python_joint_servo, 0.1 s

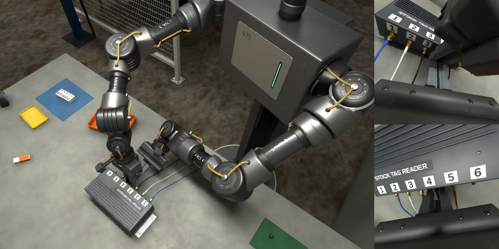R joints 82 10 -102 70 -60 -2 -46, 613 -50 895, 12 23 -96, 28 -94 -19, 15. L joints 59 -2 -101 82 -9 -92 -49, 585 -57 898, 87 12 -48, 27 -93 26, 2. Torso joints 806. Base. Camera 668 384 1786, -34 -48 -81, -82 58 0
right.servo_j([1.431, 0.178, -1.775, 1.214, -1.044, -0.035, -0.808])
right.gripper.move(0.015)
left.servo_j([1.027, -0.041, -1.771, 1.434, -0.156, -1.599, -0.848])
left.gripper.move(0.002)
torso.move(0.806)
base.move(0.000, 0.000, 0.000)

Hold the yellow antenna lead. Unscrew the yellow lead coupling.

right.servo_j([1.337, 0.332, -1.689, 1.187, -0.839, 0.234, -0.931])
left.servo_j([1.028, -0.038, -1.769, 1.438, -0.157, -1.600, -0.848])
left.gripper.move(0.000)
torso.move(0.805)
